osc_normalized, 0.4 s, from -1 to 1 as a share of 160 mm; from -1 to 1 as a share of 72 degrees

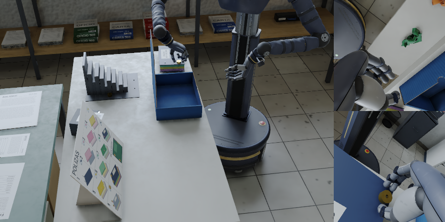R 291 -281 867, 0 0 -100, -50 86 0, 33, tips 15 23 124, 24 71 125, 7 71 125, -10 40 66, -21 40 59. L 390 42 915, 33 -92 -21, 7 -20 98, 24, tips 15 -28 124, 21 -66 125, 4 -66 125, -12 -67 122, -28 -69 109. Base. Camera 2092 494 2046, -71 -34 -62, -42 91 -2

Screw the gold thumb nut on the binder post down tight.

[0.010, 0.007, 0.000, -0.007, -0.002, 0.003, 0.44, 0.004, 0.025, 0.000, 0.000, -0.024, -0.005, -0.007, -0.021, -0.003, 0.000, 0.000, 0.000, 0.000, 0.000, 0.000, 0.000, 0.000, 0.000, 0.000, 0.000, 0.000, 0.50, 0.000, 0.000, 0.000, 0.000, 0.000, 0.000, 0.000, 0.000, 0.000, 0.000, 0.000, 0.000, 0.000, 0.000, 0.000, 0.000, 0.000, 0.000]
